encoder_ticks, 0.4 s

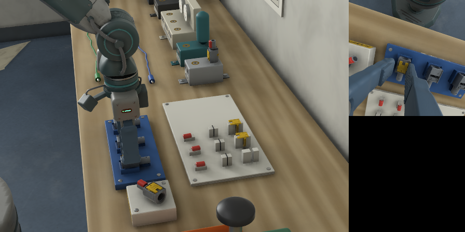R joints -12 7 128 1 44 1, 407 84 54, 0 2 -100, -18 98 1, 27. Torso joints 19. Base. Camera 525 -846 681, -2 86 -51, 100 0 -5
1912,2133,3505,2061,2549,2054,27,19,0,0,2048

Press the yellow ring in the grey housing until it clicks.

1911,2130,3503,2061,2552,2055,35,19,0,0,2048
